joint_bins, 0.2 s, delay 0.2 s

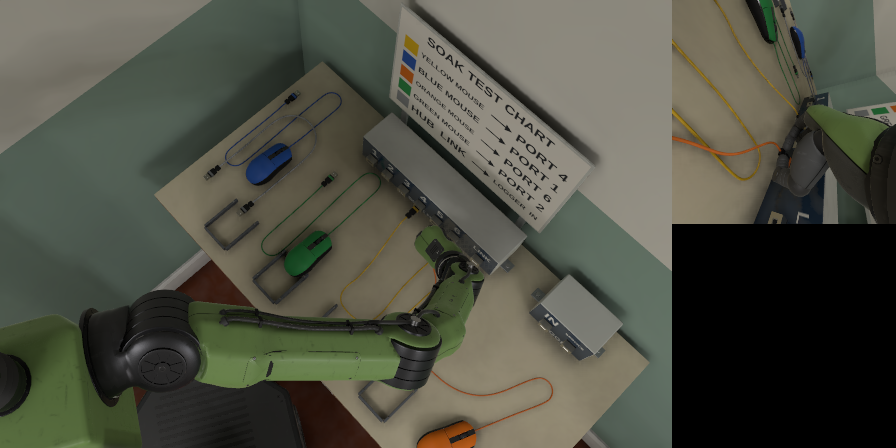R joints -42 64 56 28 20, 233 -671 36, 24 -49 -84, 87 49 -4, 3, tips 19 34 106, 19 58 108, 6 45 63, -10 43 56. Torso joints 806. Base. Camera -136 -347 1376, 34 -8 -94, -27 -96 -1

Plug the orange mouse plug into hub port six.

130 127 125 129 125 0 129 131 125 129 125 125 128 128 128 128 128 128 127 128 128 128
